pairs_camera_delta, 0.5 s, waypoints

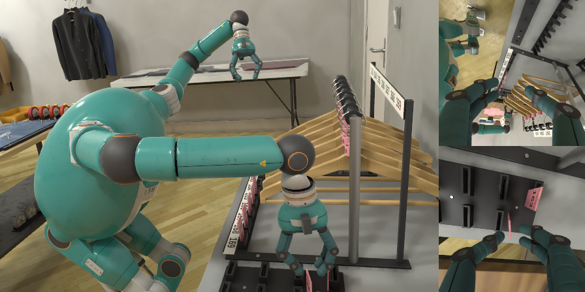R 173 233 744, 19 93 32, 98 -17 -7, 22, tips 0 -20 146, 12 19 147, -12 19 147. L 102 -255 1419, 11 97 -23, 99 -11 2, 42, tips 0 30 145, 12 -29 147, -12 -29 146. Base. Camera 547, -10 -94 -33

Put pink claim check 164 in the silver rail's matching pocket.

R: position x=+2 y=+17 z=+9 rotation rx=-0.1 ry=+0.6 rz=+0.1 grip=-11 thumb thumb_x=+0 thumb_y=+5 thumb_z=+0 index index_x=+0 index_y=-5 index_z=+0 middle middle_x=+0 middle_y=-5 middle_z=+0 | L: position x=+0 y=+0 z=+0 grip=-1 thumb thumb_x=+0 thumb_y=+0 thumb_z=+0 index index_x=+0 index_y=+1 index_z=+0 middle middle_x=+0 middle_y=+0 middle_z=+0 | base forward=+0 left=+0 turn_left=+0.0
